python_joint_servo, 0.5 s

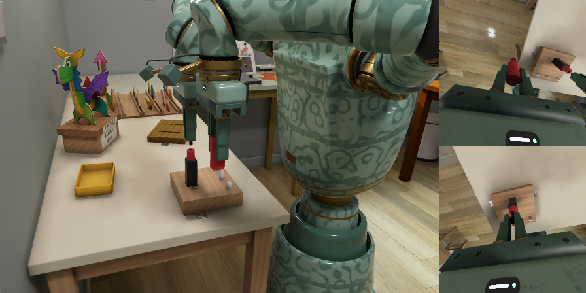R joints 124 -7 -106 77 -92 92 -132, 473 96 160, 0 1 -100, 3 -100 -1, 9. L joints 136 56 -114 113 142 -106 88, 464 275 198, -1 0 -100, 3 -100 0, 25. Torso joints 236. Base. Camera 626 780 426, -29 -88 -39, -95 30 2
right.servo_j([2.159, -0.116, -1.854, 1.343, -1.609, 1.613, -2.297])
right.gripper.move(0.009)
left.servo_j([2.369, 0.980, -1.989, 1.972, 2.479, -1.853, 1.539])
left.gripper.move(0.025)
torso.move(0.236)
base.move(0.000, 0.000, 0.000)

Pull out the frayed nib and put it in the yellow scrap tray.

right.servo_j([2.147, -0.055, -1.903, 1.271, -1.637, 1.589, -2.416])
right.gripper.move(0.000)
left.gripper.move(0.000)
